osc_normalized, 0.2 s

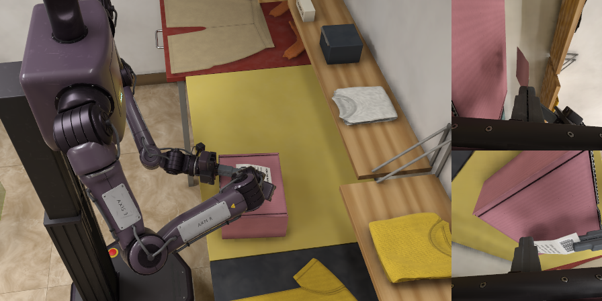R 494 -107 196, 30 45 -84, -83 56 1, 0. L 440 -16 177, 94 -35 0, 0 0 100, 0. Base. Camera 272 -982 1397, 9 65 -75, 99 -14 -1

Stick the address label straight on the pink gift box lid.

[0.041, 0.036, 0.007, 0.000, 0.000, 0.000, 1.00, 0.000, 0.009, -0.069, 0.000, 0.000, 0.000, 1.00, 0.000, 0.000, 0.000]
